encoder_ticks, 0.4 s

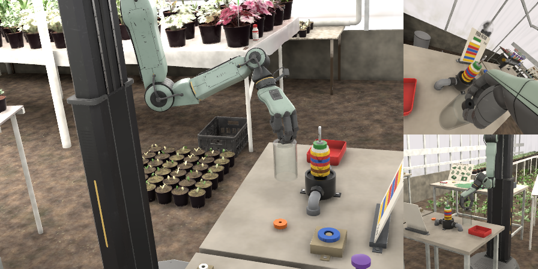R joints -19 -1 113 -33 -93 55, 523 44 144, 0 0 -100, 72 -70 0, 19, tips 19 36 148, 31 75 149, 7 73 149, -13 52 67. Torso joints 812. Base. Camera 973 -1481 815, -41 83 -37, 91 40 -9
1834,2038,3337,1677,987,2679,19,19,36,148,31,75,149,7,73,149,-13,52,67,812,0,0,2048

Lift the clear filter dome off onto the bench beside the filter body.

1834,2040,3335,1676,986,2680,21,19,35,148,31,77,150,7,74,149,-13,52,67,812,0,0,2048
